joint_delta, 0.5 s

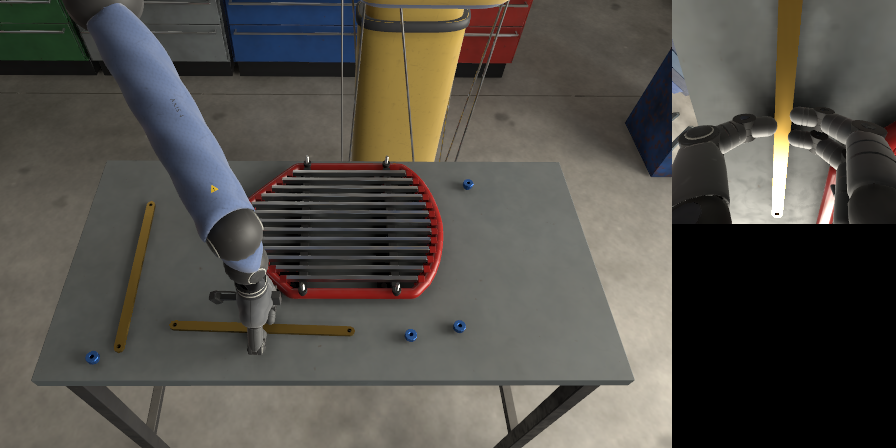R joints 78 43 -112 81 -59 -4 -50, 797 -380 851, 1 1 -100, -100 3 -1, 13, tips 0 -20 158, 15 16 159, -15 16 159. Torso joints 928. Base. Camera 1266 -232 1881, -59 1 -81, -1 100 1

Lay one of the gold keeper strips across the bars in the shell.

R523515509530472500513487t500517490i500485493m500486493 B500500500
